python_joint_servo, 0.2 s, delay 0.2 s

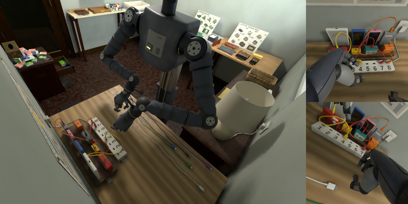R joints 27 27 -89 118 -14 -91 95, 337 -26 92, 8 8 -99, 99 -8 7, 13, tips 17 27 106, 17 67 108, 6 43 75, -10 40 66, -22 39 60. L joints 26 43 -56 119 25 -59 92, 456 79 172, -4 -58 -81, -95 -22 20, 15, tips 15 -26 125, 15 -68 125, 6 -43 74, -10 -40 66, -21 -40 59. Torso joints 886. Base. Camera 708 497 856, -56 -42 -72, -69 71 12
right.servo_j([0.466, 0.472, -1.552, 2.068, -0.248, -1.582, 1.661])
right.gripper.move(0.013)
right.move_thumb(0.017, 0.027, 0.106)
right.move_index(0.017, 0.067, 0.108)
right.move_middle(0.006, 0.043, 0.075)
right.move_ring(-0.010, 0.040, 0.066)
right.move_little(-0.022, 0.039, 0.060)
left.servo_j([0.446, 0.759, -0.978, 2.068, 0.433, -1.038, 1.600])
left.gripper.move(0.015)
left.move_thumb(0.015, -0.026, 0.125)
left.move_index(0.015, -0.068, 0.125)
left.move_middle(0.006, -0.043, 0.074)
left.move_ring(-0.010, -0.040, 0.066)
left.move_little(-0.021, -0.040, 0.059)
torso.move(0.886)
base.move(0.000, 0.000, 0.000)

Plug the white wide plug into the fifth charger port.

right.servo_j([0.421, 0.396, -1.603, 1.959, -0.253, -1.570, 1.637])
right.move_thumb(0.017, 0.026, 0.106)
right.move_ring(-0.010, 0.040, 0.067)
right.move_little(-0.021, 0.039, 0.060)
left.servo_j([0.514, 0.663, -0.920, 2.126, 0.629, -1.361, 1.780])
left.move_middle(0.006, -0.043, 0.075)
left.move_little(-0.021, -0.040, 0.058)
